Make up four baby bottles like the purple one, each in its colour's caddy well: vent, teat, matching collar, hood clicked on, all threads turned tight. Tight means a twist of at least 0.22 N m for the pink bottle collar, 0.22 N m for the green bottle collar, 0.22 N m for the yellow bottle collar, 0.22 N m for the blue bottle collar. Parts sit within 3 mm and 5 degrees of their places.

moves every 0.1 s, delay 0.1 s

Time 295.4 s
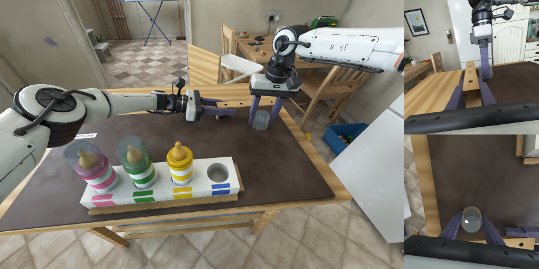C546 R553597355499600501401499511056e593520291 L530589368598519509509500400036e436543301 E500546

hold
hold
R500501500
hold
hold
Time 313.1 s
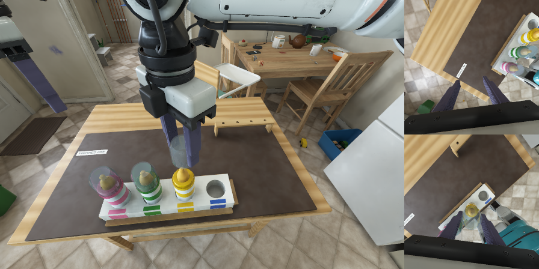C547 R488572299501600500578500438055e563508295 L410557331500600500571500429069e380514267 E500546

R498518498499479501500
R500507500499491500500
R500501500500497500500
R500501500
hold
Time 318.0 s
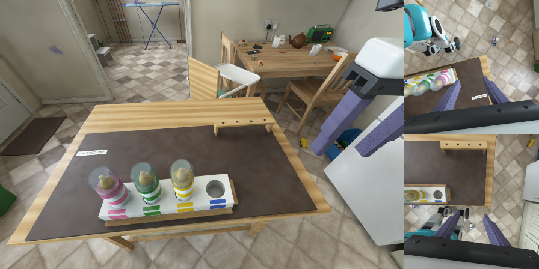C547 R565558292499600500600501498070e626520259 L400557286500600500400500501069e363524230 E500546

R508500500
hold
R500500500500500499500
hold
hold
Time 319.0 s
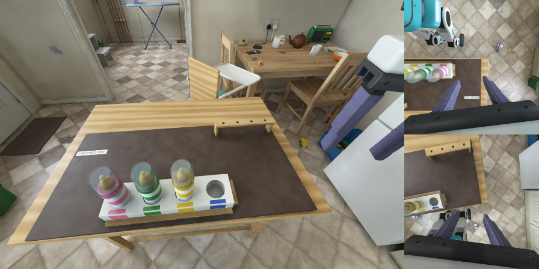C547 R568557292500600500595500468070e627520258 L400557286500600500405500469069e363524230 E500546

R500500500500547500500e501494496 L500500500500453500500
R500500500500547500500 L500500500500453500500
R500500499500547500500 L500500500500453500500
R500500500500547501500 L500501500499453500500
R500500500500547501500e501496495 L500500501500453500500
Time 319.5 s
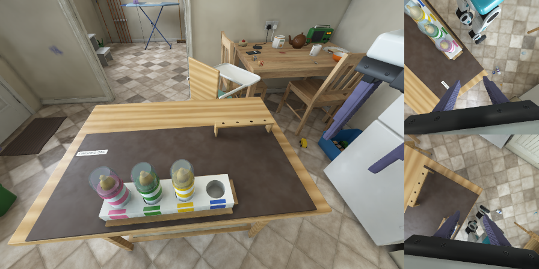C547 R568558292501600500535500406070e627518256 L400558286500600500464500407069e363525230 E500546

R500500500500547500500 L501500500500453500500
R500500500500547500500 L500500500500453500500e500498498
R500500500500547500500 L500500500500453500500
R500500500500547500500 L500500500500453500500
R500500500501547500500e500494495 L500500500500453500500
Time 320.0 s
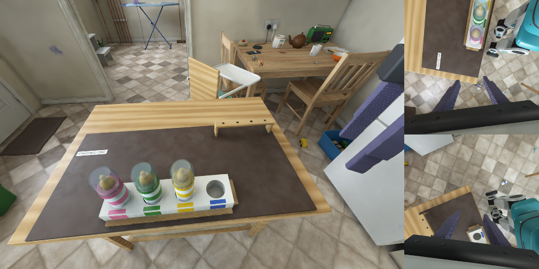C547 R568558292500600499449499414070e627516255 L400558286500600500550500413069e363524230 E500546

R500500500500546500500 L500500500500454500500
R500500500500544500500 L500500500500457500500
R500500500500540500500 L500500500500460500500
R500500500500533500500 L500500500500467500500
R500500500500525500500 L500500500500474500500
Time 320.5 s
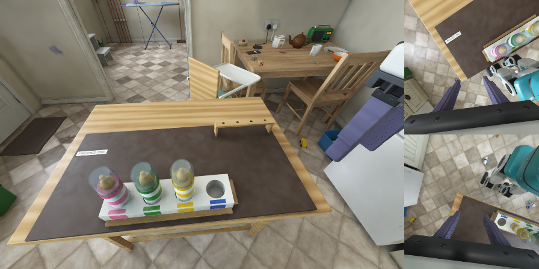C547 R568558292500600500402500482070e627513253 L400557286500600500598500481069e363525230 E500546

R500500500500517500500 L500500500500483500500
R500500500500510500500 L500500500500490500500
R500500500500505500500 L500500500500495500500
hold
hold
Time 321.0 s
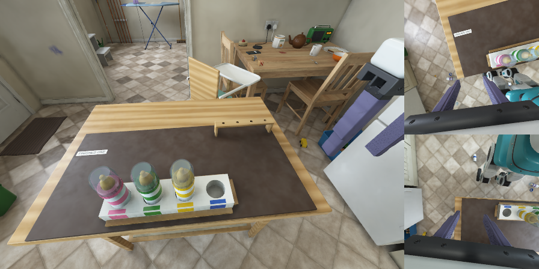C547 R568558292500600500400500501070e627513253 L400557286500600500600500500069e363525230 E500546

B500500499
B500500490
B500500474
R501500499 L501500501 B500500457
B500500444
B500500437
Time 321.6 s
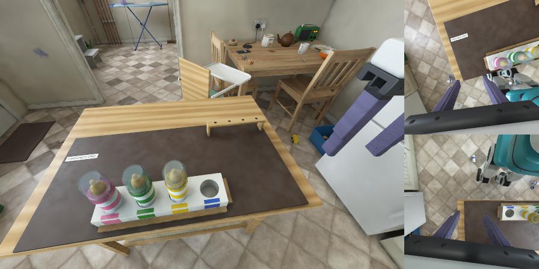C547 R568557292500600500400500501070e628513253 L400558286500600500600500499069e363525230 E500546

B500500437
L500500500 B500500443
B500500454
B500500469
B499500487
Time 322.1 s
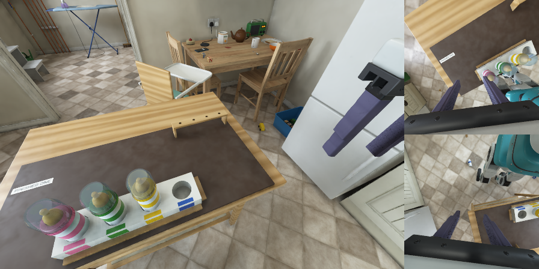C547 R568558292500600500400500501070e628513252 L400557286500600500600500499069e363524231 E500546

R499500501 L499500499 B493500498
Re499496499 B482500501
B469500501
B457500500
B448500499
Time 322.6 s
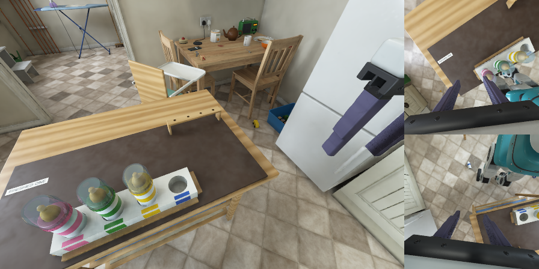C547 R568558292500600499400500501070e627512249 L400558286500600500600500499069e363524227 E500546

B441500499
B438500499
B437500500
B440500500
B446500500
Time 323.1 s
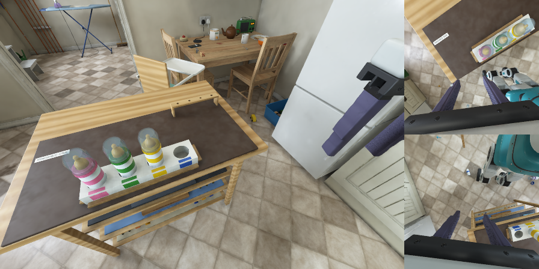C546 R568558292500600500400500501070e627512249 L400557286500600500600500499069e363525227 E500546

B454500499
B463500499
B475500500
B488500500
hold
